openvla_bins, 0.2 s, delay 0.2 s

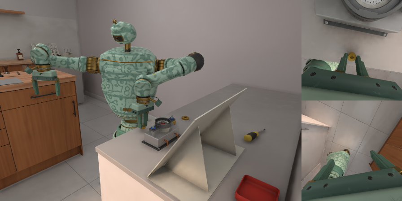R -556 -41 989, -3 95 32, -99 -6 9, 110. L -40 122 925, -3 95 32, -69 21 -69, 25. Base. Camera 447, 2 -95 -32

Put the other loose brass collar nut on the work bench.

128 128 128 128 128 128 255 128 129 129 128 128 128 1 128 128 128
